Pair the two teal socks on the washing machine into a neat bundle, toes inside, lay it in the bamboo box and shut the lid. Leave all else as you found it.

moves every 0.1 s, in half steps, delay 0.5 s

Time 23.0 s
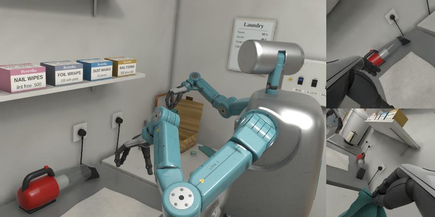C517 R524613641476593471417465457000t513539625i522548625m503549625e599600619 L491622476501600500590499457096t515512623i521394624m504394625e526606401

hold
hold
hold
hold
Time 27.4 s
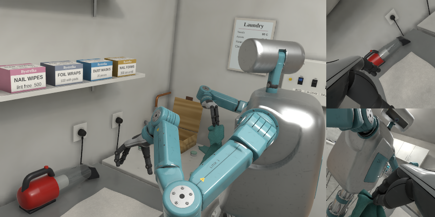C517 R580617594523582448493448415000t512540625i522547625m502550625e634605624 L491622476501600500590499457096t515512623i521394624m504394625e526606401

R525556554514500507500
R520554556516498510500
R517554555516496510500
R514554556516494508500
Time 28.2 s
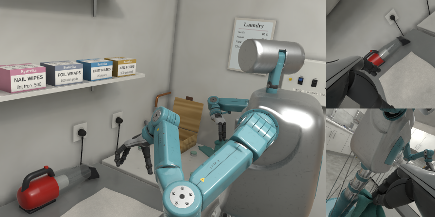C517 R594641609516592464494465407000t512541625i522547625m502550625e648596624 L491622476501600500590499457096t515512623i521394624m504394625e526606401

R512548562514484509500e473516499
R509548563516484508500
R506546561516486508500
R501544558516488508500
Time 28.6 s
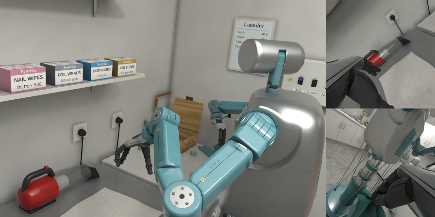C517 R596653621511596474500474403000t512541625i522547625m502550625e646599624 L491622476501600500590499457096t515512623i521394624m504394625e526606401

R499542551514490507500
R497544544514492507500
R495546532513494505500i497481488
R493544519510498501500
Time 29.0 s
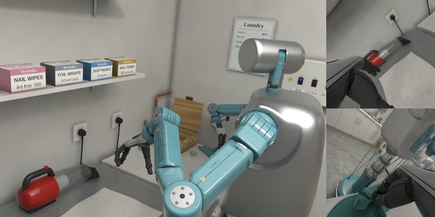C517 R599663633507598483511483402000t512541625i522547625m502550625e640602624 L491622476501600500590499457096t515512623i521394624m504394625e526606401

R495526509506500500500
hold
R500502500
hold
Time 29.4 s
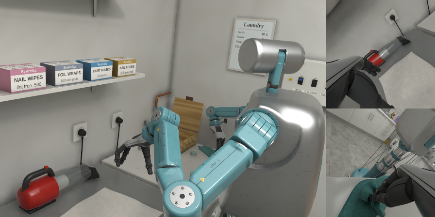C517 R599672645502600494519494402000t513547623i521542622m502552626e633605623 L491622476501600500590499457096t515512623i521394624m504394625e526606401

hold
hold
R500470500500504500500t507529483i498485491m503488493
R497442501500512500500t504505496i500506501m502503497
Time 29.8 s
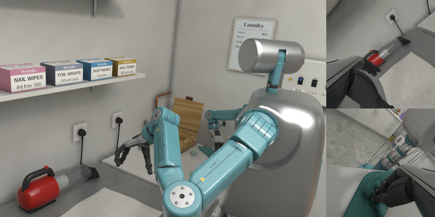C517 R598680649500600500521499402000t512547623i521542622m501552626e629607622 L491622476501600500590499457096t515512623i521394624m504394625e526606401

R492442504501540503500t503478502i502529505m502521500
R488460504499568502500t504470503i502535503m501526500
R487474508500584500500t505464503i501530503m503524499
R485484507500586500500t502478500i499517499m502513499
R485490507499586502500t500490499m502504500e565468498
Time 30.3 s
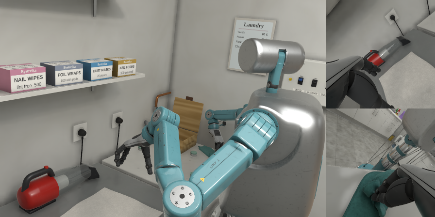C517 R598678649501600500520500402000t512547623i521542623m501552626e631607623 L491622476501600500590499457096t515512623i521394624m504394625e526606401

R486492510499586502500
R486492514499584502500t499500500
R486496516501582503500
R484500520501578503500
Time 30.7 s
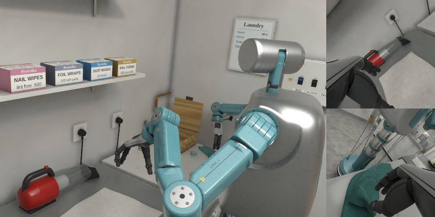C517 R596668650501600501477501403037t515523625i522573626m502577625e641602624 L491622476501600500590499457096t515512623i521394624m504394625e526606401

R486502522501574503500e526464499
R487506529501574503500e527490490
R488510538502580501500e520492492
R490510541502576501500e503478503
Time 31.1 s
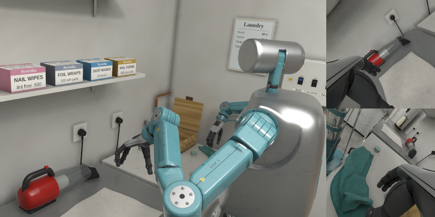C517 R593666652501600500424500435053t516513624i521580626m504581625e654594623 L491622476501600500590499457096t515512623i521394624m504394625e526606401

R490510535502562501500
R492510529500552500500
R494510530502548501500
R495510526501542503500
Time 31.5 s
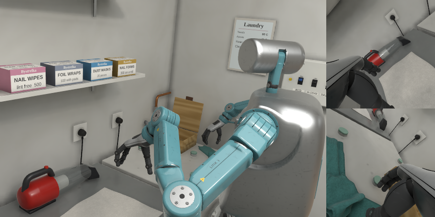C517 R590666657500600500401500485052t515513624i521580626m504581625e660586622 L491622476501600500590499457096t515512623i521394624m504394625e526606401

R494506521499538502500
R495506520500536500500
R494506521500534500500
R496508522500536500500
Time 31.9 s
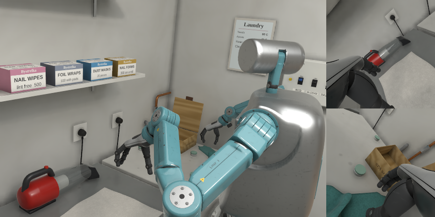C517 R588668665501600500406501533052t515513624i521580626m504581625e659580624 L491622476501600500590499457096t515512623i521394624m504394625e526606401

R494510530500546500500
R491512537500558500500e433482516
R490510535502556501500e418470515
R492502523504532501500e446480508
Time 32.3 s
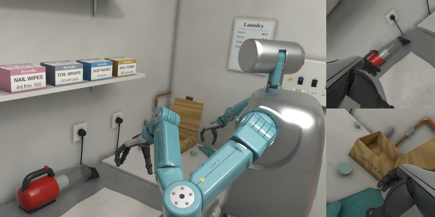C517 R587670670500600500419500559052t515513624i521580626m504581625e654576627 L491622476501600500590499457096t515512623i521394624m504394625e526606401

R499500508502512501500
hold
hold
hold
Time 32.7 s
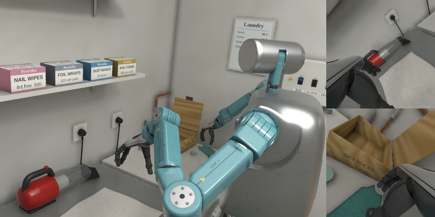C517 R586673675501600499443501582052t515513624i521580626m504581625e643573629 L491622476501600500590499457096t515512623i521394624m504394625e526606401

R502496501
R509490505502502501500
R517484510506502500500e534504495
R526478511509504499500e554512492
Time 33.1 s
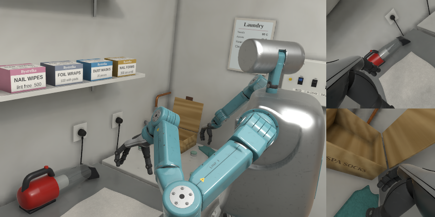C517 R585673678500600500456500590052t515513624i521580626m504581625e636571630 L491622476501600500590499457096t515512623i521394624m504394625e526606401

R530474511509506499500e564518487
R535472508510506497500
R535474502510506497500
R532476492507508498500
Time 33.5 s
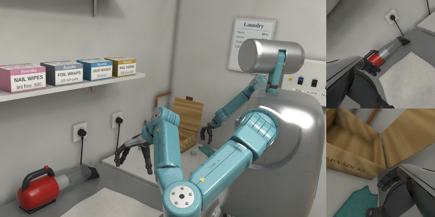C517 R585672679500600501456499590052t515513624i521580626m504581625e638571630 L491622476501600500590499457096t515512623i521394624m504394625e526606401

R527480484503506497500e566560464
R520484475501504498500e558576457
R508488467498502499500e545588452
R498492459496500501500e528592451
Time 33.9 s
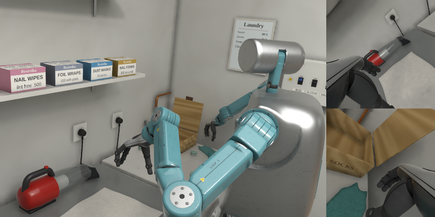C517 R592667681501600508459494591052t515513624i521580626m504581625e651574628 L491622476501600500590499457096t515512623i521394624m504394625e526606401

R487494453494498500500e511594451
R480494450491496501500e498592453
R474492453491492501500e486584457
R473492456493492502500e478574460
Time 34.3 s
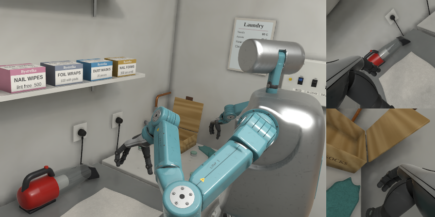C517 R598662678503599511463491593052t515513624i521580626m504581625e665588620 L491622476501600500590499457096t515512623i521394624m504394625e526606401

R474492461494492504500e474562465
R478494467494492504500e476548472
R483494477495494502500e479532482
R490496488e486518491
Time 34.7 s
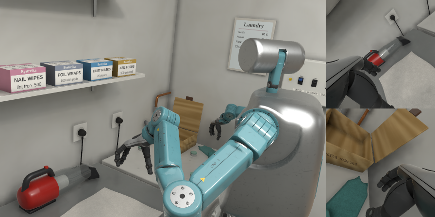C517 R596660668503600506462495592052t515513624i521580626m504581625e668607609 L491622476501600500590499457096t515512623i521394624m504394625e526606401

hold
hold
R500500500
hold
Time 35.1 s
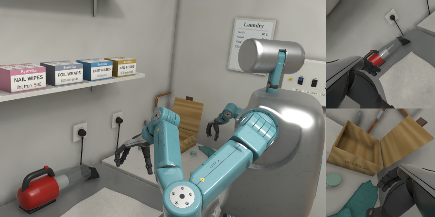C517 R590659660500600501456499590052t515513624i521580626m504581625e664621601 L491622476501600500590499457096t515512623i521394624m504394625e526606401

R499504504
R496520528
R491538554500504500500
R486552576500506500500
R486556582500504500500
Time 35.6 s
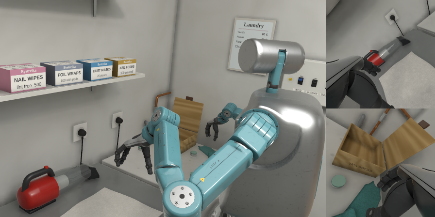C517 R589658658500600500455500589052t515513624i521580626m504581625e662623600 L491622476501600500590499457096t515512623i521394624m504394625e526606401

R487548572500504500500
R490534552
R495518526502502501500
R499506508
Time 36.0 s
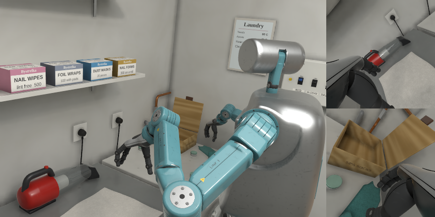C517 R588662664500600500456500590052t515513624i521580626m504581625e659624602 L491622476501600500590499457096t515512623i521394624m504394625e526606401

hold
hold
R499526502t500503500i500497500m500497500
R499552502t500505500i500495500m500495500
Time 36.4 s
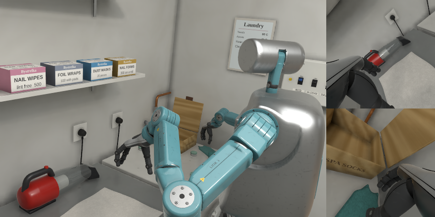C517 R585673678500600499459501591052t515513624i521580626m504581625e649623608 L491622476501600500590499457096t515512623i521394624m504394625e526606401

R497554501t500505500i500495500m500495500
R498538499t500504500i500495500m500495500
R500520500t500504500i500494500m500495500
Rt500504500i500494500m500495500
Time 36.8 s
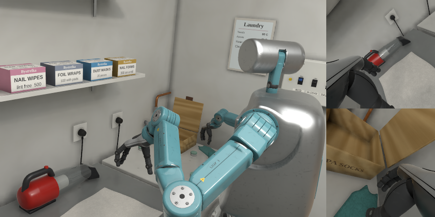C517 R585673680500600500459500591052t515513624i521580626m504581625e648624608 L491622476501600500590499457096t515512623i521394624m504394625e526606401

Ri500494500m500495500
Rt500504500i500494500m500495500
Rt500504500i500494500m500495500
Rt500505500i500494500m500495500
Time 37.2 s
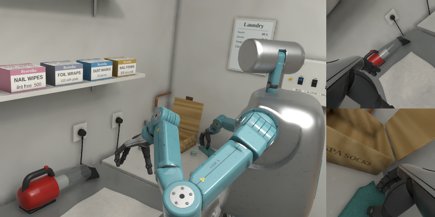C517 R585683680500600499459501591042t515518624i521575626m504575625e645626606 L491622476501600500590499457096t515512623i521394624m504394625e526606401

Rt500505500i500494500m500495500
Rt500505500i500494500m500495500
Rt500505500i500494500m500495500
Rt500506500i500494500m500495500
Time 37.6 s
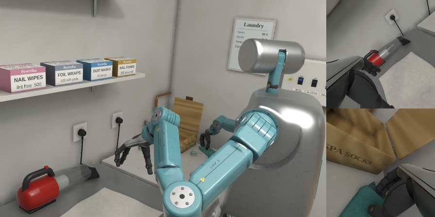C517 R585684680500600500459500591033t515521624i521567626m504569625e645626606 L491622476501600500590499457096t515512623i521394624m504394625e526606401

Rt500506500i500494500m500495500
Rt500506500i500493500m500495500
Rt500506500i500493499m500495500
Rt500507500i500493499m500495500
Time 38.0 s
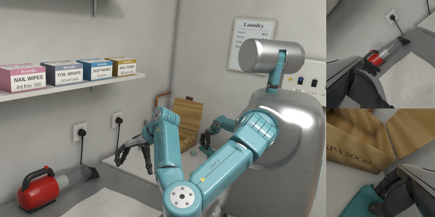C517 R585684680500600500459500591022t515525625i521560626m504563625e645626606 L491622476501600500590499457096t515512623i521394624m504394625e526606401

Rt501507500m500495500
Rt501507500m500495500
Rt501503499m500494499
R503502499t501511497i499496499m500497499
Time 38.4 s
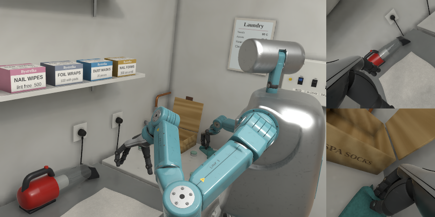C517 R585683680500600500459500591010t515530625i521554626m505557625e645626606 L491622476501600500590499457096t515512623i521394624m504394625e526606401

R507484487t503526490i498486494m500493496
R512462472t505538481i497477488m501489493
R518450462500502500500t506541477i497474485m501488492
R520452456500506500500t506540478
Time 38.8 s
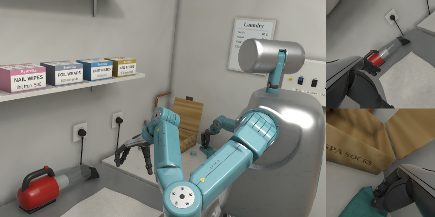C517 R585683680500600500459500591001t514535626i521549625m505551626e645626606 L491622476501600500590499457096t515512623i521394624m504394625e526606401

R523458447500512500500i497474485m503490494
R527466437498516499500
R526480428498520499500
R524496426498522499500m502489493
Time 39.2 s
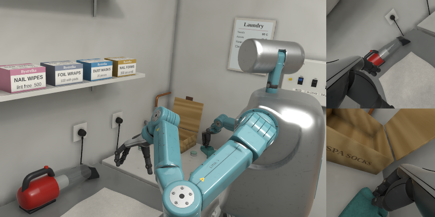C517 R586680677500600500459500591000t515538625i521549625m503548625e649626605 L491622476501600500590499457096t515512623i521394624m504394625e526606401

R519516430500522500500
R511530438500518500500
R507540450498512499500
R505542463
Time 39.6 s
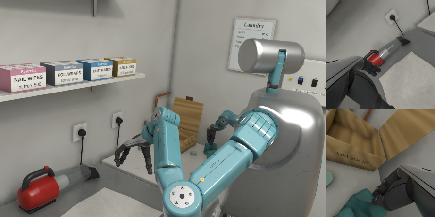C517 R591670666500600500466500594000t515539624i521549625m503548624e658627599 L491622476501600500590499457096t515512623i521394624m504394625e526606401

R502528482
hold
hold
hold
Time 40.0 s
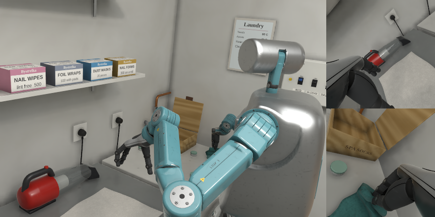C517 R595673651500600500481500598000t515539624i521549625m504548625e662632588 L491622476501600500590499457096t515512623i521394624m504394625e526606401

R504502478t505536480i497476487m501491494e510498491
R507504458t502516492i499495496m500506499
R510504448t500485500i500523502m498524501
R509498446t499469501i500535501m498529502
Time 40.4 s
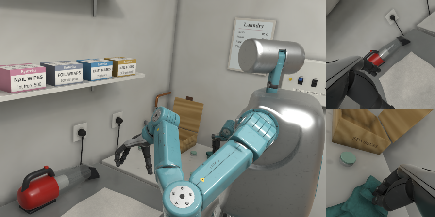C517 R596678646500600500483500599000t515539624i521549625m504548625e662634584 L491622476501600500590499457096t515512623i521394624m504394625e526606401

R508476443500502500500t500465501i499532500m498529501
R501456439500504500500t500479500i500518498
R482462430500514500500t500493499
R460480422500526500500t500500499i500501500e444538472
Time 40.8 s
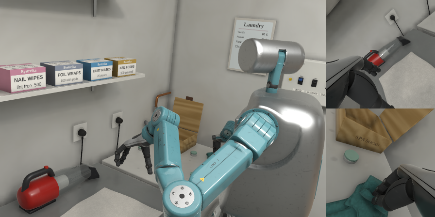C517 R596679642500600499483501599000t516539624i522550625m507550624e664634581 L491622476501600500590499457096t515512623i521394624m504394625e526606401

R445494421498534499500t500501500e420546469
R440502423498536499500i500499500e407544463
R438506423500536500500e403538457
R443506429500534500500e409528457
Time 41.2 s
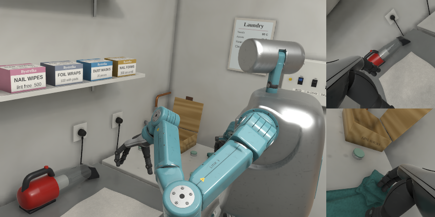C517 R598675632500600500484500599055t515511625i521582626m504580626e668635574 L491622476501600500590499457096t515512623i521394624m504394625e526606401

R463504455500522500500
hold
hold
hold
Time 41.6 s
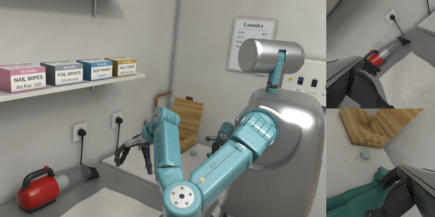C517 R588672613500600500507501600061t515509624i521585626m504585625e653643566 L491622476501600500590499457096t515512623i521394624m504394625e526606401

R500500500
hold
R502516501498504499500t500505500i500495500m500495500
R504542501498508499500
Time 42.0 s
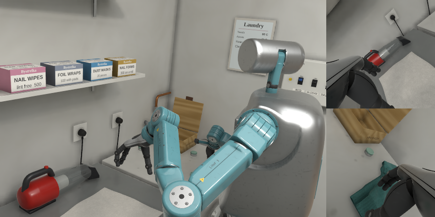C517 R579672603500600500524500597060t515509624i521584625m504585625e641647560 L491622476501600500590499457096t515512623i521394624m504394625e526606401

R503556499500510500500i500495500m500495500
R501550498t500504500i500495500m500495500
R500532500t500504500i500495500m500495500
R502514501500502500500t500504500i500495500m500495500
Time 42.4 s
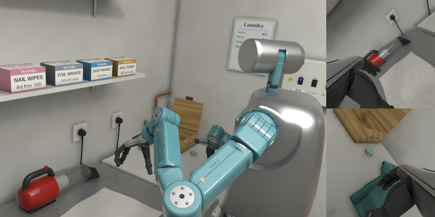C517 R580672603500600500524500597060t515509624i521584625m504585625e641647560 L491622476501600500590499457096t515512623i521394624m504394625e526606401

Rt500504500i500495500m500495500
Rt500504500i500495500m500495500
Rt500504500i500495500m500495500
Rt500504500i500495500m500496500
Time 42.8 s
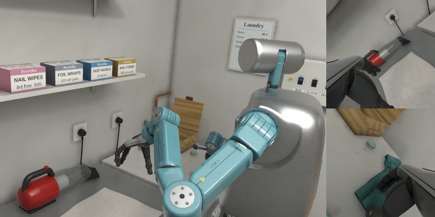C517 R580681603500600499529501596051t515514624i521579625m504580625e641647557 L491622476501600500590499457096t515512623i521394624m504394625e526606401

R499506497t500504500i500496500m500496500
Rt500505500i500496500m500496501
Rt500505500i500496500m500496501
Rt500505500i500496500m500496500
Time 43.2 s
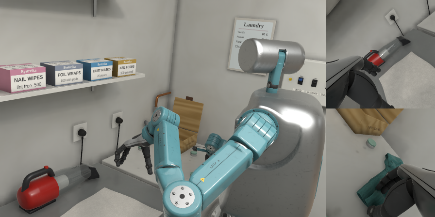C517 R580683604500600500530500595039t515519624i521573625m504573625e641647557 L491622476501600500590499457096t515512623i521394624m504394625e526606401

Rt500505500i500496500m500495500
Rt500505500i500496500m500495500
Rt500505500i500496500
Rt500505499i500496500m500496500
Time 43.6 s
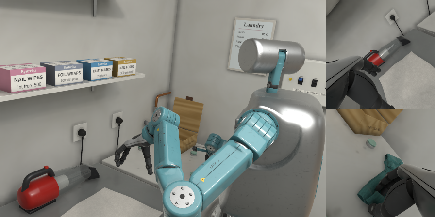C517 R580683604500600500530500595030t515523625i521568625m504568625e641647557 L491622476501600500590499457096t515512623i521394624m504394625e526606401

Rt500505499i500496500m500496500
Rt500505500i500496500m500496500
Ri500496500m500496500
Rt499504500i500495500m500496500
